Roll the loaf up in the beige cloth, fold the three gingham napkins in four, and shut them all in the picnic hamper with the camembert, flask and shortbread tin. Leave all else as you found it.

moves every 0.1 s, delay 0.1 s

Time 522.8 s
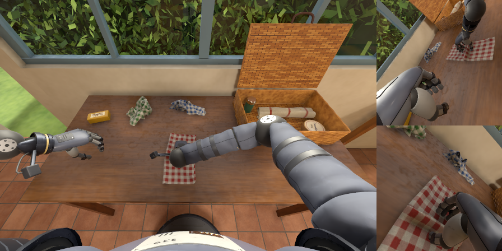C552 R490670334500600500503500600042t515517624i521574626m504575625r488571622l472564609e562586311 L413623313505600507429508430030t515475624i521430625m504430625r487430622l472428609e364554224 E500552

Rt500505500i500494500m500495500r500495500l500495500
Rt500505500i500494500m500495500r500495500l500495500
Rt501506500i500494500m500495500r500495500l500495500
Rt501506500i500493500m500495500r500495500l500494500
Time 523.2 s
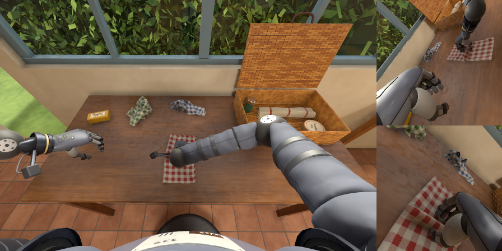C552 R490670334500600500503500600032t514521625i521568626m504569625r488564622l472558609e562586311 L413623313505600507429508430030t515475624i521430625m504430625r487430622l472428609e364554224 E500552

Rt500507500i500493500m500495500r500495500l500494500
Rt500507500i500492499m500495500r500495500l501495500
Rt500507500i500492499m500495500r500495500
Rt500507500i500493500m500495500r500495500
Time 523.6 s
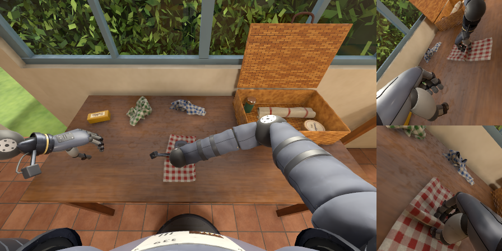C552 R490670334500600500503500600021t515526625i521562626m504563625r488559622l472551610e562586311 L413623313505600507429508430030t515475624i521430625m504430625r487430622l472428609e364554224 E500552

Rt500508500i500495500m500495500r500495500
Rt500508499i500493499m500495500r500495500
Rt501504499i500492499m500495500r500494500
Rm500495500
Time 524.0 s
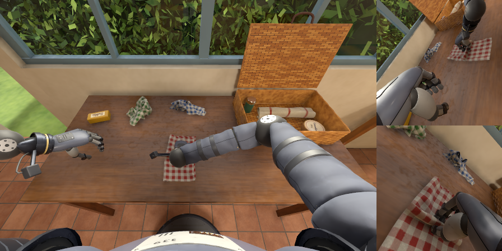C552 R490669334500600500503500600010t514531626i521555626m504557625r488553622l473549609e562586312 L413623313505600507429509430030t515475624i521430625m504430625r487430622l472428609e364554224 E500552

Ri500494498m500494500
Rm500494500
Rt501506499i500499500m500499500
Rt501513497i499496499m500499499
